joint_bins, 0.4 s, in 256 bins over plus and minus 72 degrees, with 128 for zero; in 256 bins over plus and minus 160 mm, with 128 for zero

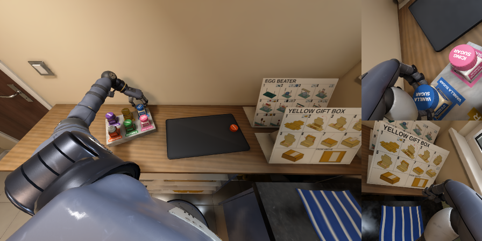R joints 58 105 -32 132 -86 73 -146, 378 -381 370, 0 0 -100, 100 0 0, 96, tips 15 -12 123, 21 106 124, 4 106 125, -13 107 122, -28 104 102. L joints 6 60 14 69 90 -87 -73, 435 568 101, 0 -1 -100, -65 76 0, 38, tips 15 -20 124, 24 -73 125, 6 -73 125, -10 -43 56, -22 -41 51. Torso joints 838. Base. Head 34 50. Camera 114 42 634, 53 35 -77, 55 -83 0

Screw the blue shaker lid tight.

128 128 128 128 128 128 128 255 128 128 128 128 128 128 128 128 128 128 128 128 128 128 128 128 128 128 128 128 128 128 110 127 147 132 129 116 130 128 118 130 128 128 128 128 128 128 128 128 128 128 128 128
